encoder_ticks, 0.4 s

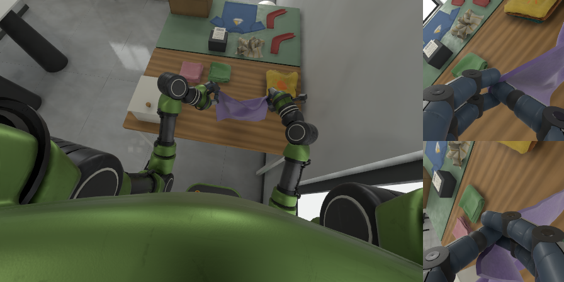R joints 4 -16 135 44 -44 127, 533 -170 297, 73 15 -67, -54 -48 -69, 0, tips 0 0 142, 12 -3 143, -12 5 147. L joints -7 1 130 39 -108 37, 532 58 297, 76 -36 -54, -64 -55 -54, 0, tips 0 7 145, 12 -2 147, -12 2 146. Torso joints 672. Base. Camera 87 8 871, 35 5 -93, 15 -99 0
2090,1871,3587,2552,1551,3490,0,0,0,142,12,-3,143,-12,5,147,1963,2061,3524,2495,822,2468,0,0,7,145,12,-2,147,-12,2,146,672,0,0,2048

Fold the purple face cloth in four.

2050,1886,3605,2459,1582,3637,0,0,24,125,12,-20,133,-12,-21,132,1997,2088,3539,2509,770,2460,1,0,-23,125,12,23,132,-12,24,131,672,0,0,2048
